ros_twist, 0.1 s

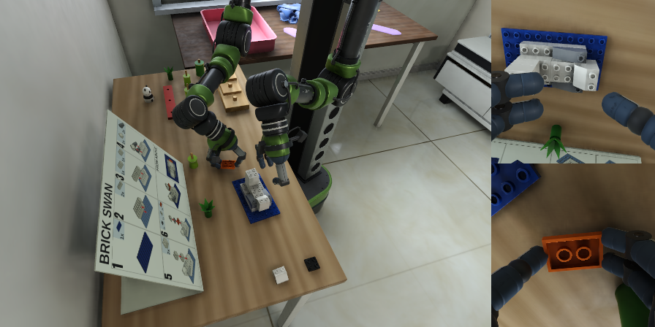R 444 149 778, -13 1 -99, 73 -68 -11, 43, tips 0 -30 145, 12 30 146, -12 30 146. L 422 330 890, 0 -1 -100, 26 97 -1, 42, tips 0 30 129, 12 -29 131, -12 -30 131. Base. Camera 750 649 1464, -39 -52 -76, -81 58 2

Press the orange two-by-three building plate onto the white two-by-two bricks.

right_twist: {linear: {x: 0.018, y: 0.005, z: 0.164}, angular: {x: 1.17, y: 0.81, z: -1.09}}
right_gripper: {position: 0.028}
right_thumb: {thumb_x: 0.000, thumb_y: 0.000, thumb_z: 0.000}
right_index: {index_x: 0.000, index_y: 0.000, index_z: 0.000}
right_middle: {middle_x: 0.000, middle_y: 0.000, middle_z: 0.000}
left_twist: {linear: {x: 0.034, y: -0.116, z: 0.040}, angular: {x: -0.28, y: -0.14, z: -0.09}}
left_gripper: {position: 0.042}
left_thumb: {thumb_x: 0.000, thumb_y: 0.000, thumb_z: 0.000}
left_index: {index_x: 0.000, index_y: 0.000, index_z: 0.000}
left_middle: {middle_x: 0.000, middle_y: 0.000, middle_z: 0.000}
cmd_vel: {linear: {x: 0.000, y: 0.000}, angular: {z: 0.00}}
